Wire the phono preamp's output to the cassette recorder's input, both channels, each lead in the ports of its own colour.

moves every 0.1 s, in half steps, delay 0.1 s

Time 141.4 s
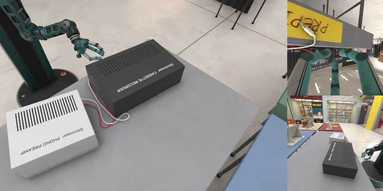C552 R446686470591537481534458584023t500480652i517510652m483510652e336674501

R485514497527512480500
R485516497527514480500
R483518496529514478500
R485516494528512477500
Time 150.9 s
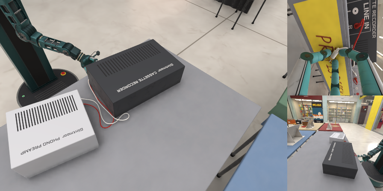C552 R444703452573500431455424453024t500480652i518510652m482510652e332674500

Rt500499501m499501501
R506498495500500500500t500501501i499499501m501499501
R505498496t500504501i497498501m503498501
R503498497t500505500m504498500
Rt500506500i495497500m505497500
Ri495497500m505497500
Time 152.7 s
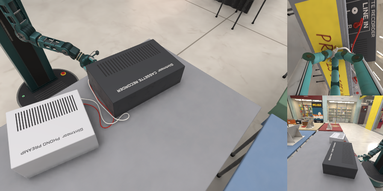C552 R442702453573500431455424452005t500483652i507504649m494504649e330675500

R463484484
R477488488
hold
hold
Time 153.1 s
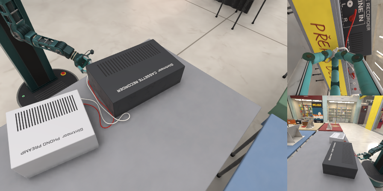C552 R435700451573500431455424452005t500483652i507504648m494504649e323675502

hold
R500496500
R500484500e500484500
R500466500e500466500
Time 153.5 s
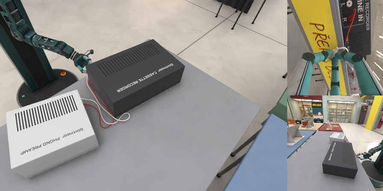C552 R435698451573500431455424452005t500483652i507504649m494504649e323674502

R500452500e500456500
R500448500e498456501
R500450500e498458501
R500456500e498458501
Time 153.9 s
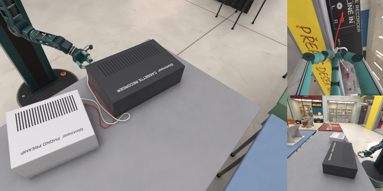C552 R435689451573500431455424452005t500483652i507504649m494504649e323667502

R500460500e500458500
R500464500e500458500
R500474500e502460499
R500488500e500476500
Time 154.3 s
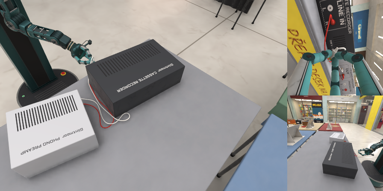C552 R435680451573500431455424452005t500483652i507504649m494504649e323656502

hold
hold
hold
hold
R497498500491494511500
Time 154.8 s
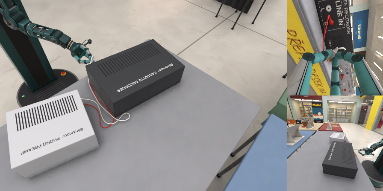C552 R435680451573500431455424452005t500483652i507504649m494504649e323655502

R493498498480488520500
R492498496475484523500
R495498497475484526500
R495498497477484525500
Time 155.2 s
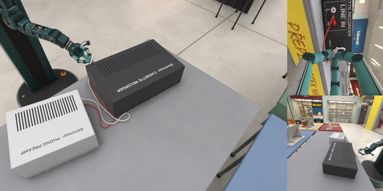C552 R434680450577501437467415459005t500483652i507504649m494504649e322655502

R495498497477484525500
R495498497477482525500
R495496497477482525500
R493496495477482525500
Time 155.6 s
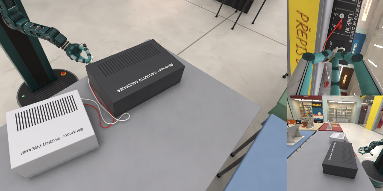C552 R433680450584506447489405472005t500483652i506504648m494504649e322655502

R493496495477482522500
R493496495478482524500
R493496495477482525500
R495496497477482525500
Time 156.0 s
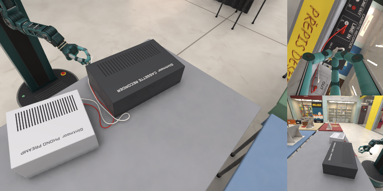C552 R432679449589513457509401489005t500483652i506504648m494504649e323655502

R493496495478482524500
R493496495478480524500
R493496495478480524500
R493496495478480524500
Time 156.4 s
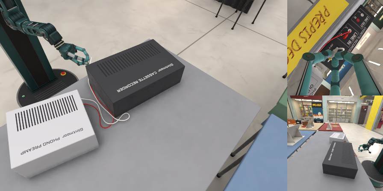C552 R430679449592523467527404508005t500482652i506504648m494504649e325655501

R492496494478482524500
R492496494478482524500
R493494495478480524500
R493494495479480525500
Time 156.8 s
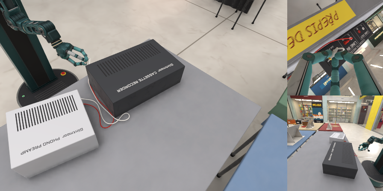C552 R429678448591534476541413528005t500482652i506504648m494504649e327655500

R493494495479480525500
R493494495479480525500
R493494495478480524500
R493494495478480524500
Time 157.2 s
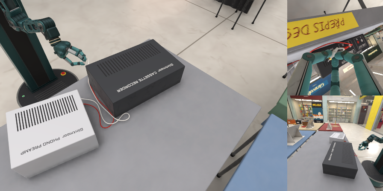C552 R427677447586548483550427547005t500482652i506504648m494504649e331654497

R492492496479480525500
R490492495479480525500
R492492494479480525500
R493492495479480525500
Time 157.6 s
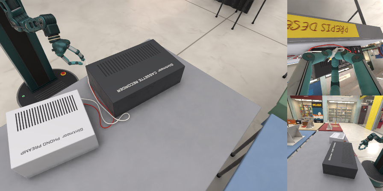C552 R425676446579560487553445565005t500482652i506504648m494504649e335654496

R493492495479480525500
R493492495479480525500
R492494496479482525500
R492492496479482525500
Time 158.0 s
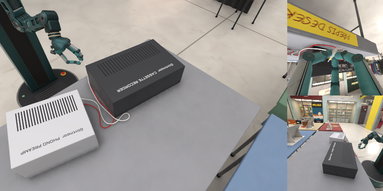C552 R423675445568572488550466580005t500482652i506504648m494504649e339653494

R492492496481480527500
R490492495481480527500
R492492496479480525500
R492492496481480524500
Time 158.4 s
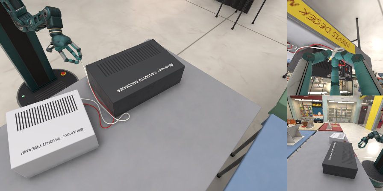C552 R421674444555582485542488590005t500482652i506504648m494504649e342652493

R492490496481480527500
R492490496481480527500
R493492498481480527500
R493492498481482527500
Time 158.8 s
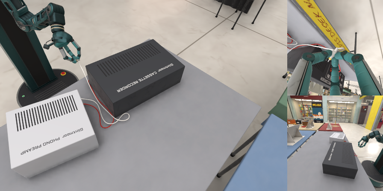C552 R419672443541589480529508595005t500482652i506504648m494504649e345651493

R493492498482482525500
R495494497489488515500
hold
R500500500500500500500
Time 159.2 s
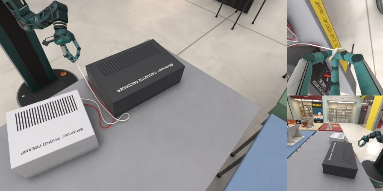C552 R417671443529592474514523596005t500482652i506504648m494504649e347651494

R500500500
hold
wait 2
R491500508
R483500514
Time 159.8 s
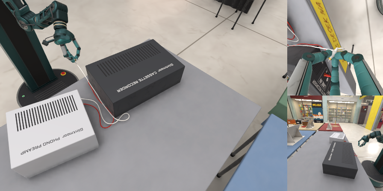C552 R417670443529592474514523596005t500482652i506504648m494504649e347651494

R481500518
R481500518
R481500518
R480500517
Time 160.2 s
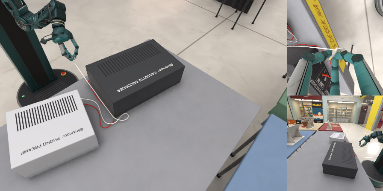C552 R413670446529592473514523596005t500482652i506504648m494504649e343652496

R488500510
R495500504
hold
hold
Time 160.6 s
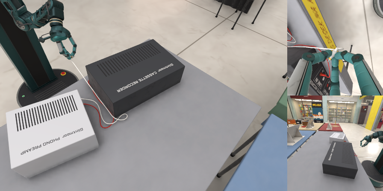C552 R411671448529592474514523596005t500482652i506504648m494504649e341653497

hold
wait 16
R489500512
R478500524497498500500
R474502528497496500500
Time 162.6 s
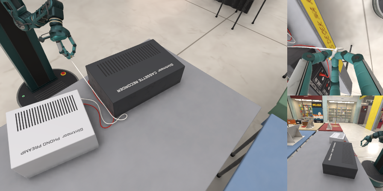C552 R409671450529592473514523596005t500482652i506504648m494504649e340653497

R472502526
R472500526499498498500
R474500528497496500500
R474502528
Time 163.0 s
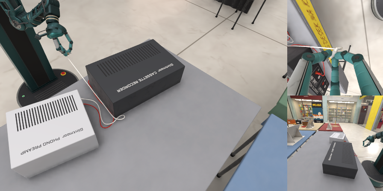C552 R404671455530591472512525596005t500482652i506504648m494504649e333654500

R474502528498496501500
R474502528499496498500
R472502526499498498500
R472500526497498500500
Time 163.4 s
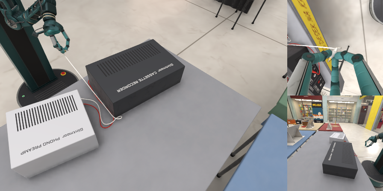C552 R398671461531591472510527596004t500482652i506504648m494503648e325655502

R475500526
R484500516500498500500
hold
hold
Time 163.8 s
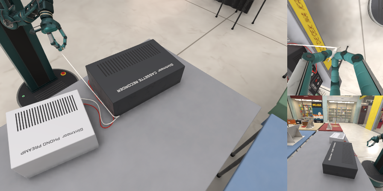C552 R394671465532590471508528596004t500482652i506503648m494503648e319655502

hold
hold
hold
hold
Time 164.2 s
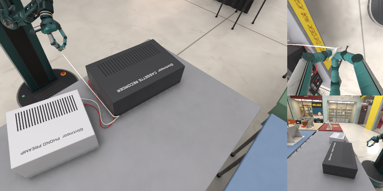C552 R394671465532590471508528596004t500482652i506503648m494503648e319655503

hold
hold
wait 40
R492502515
R486502530501502502500
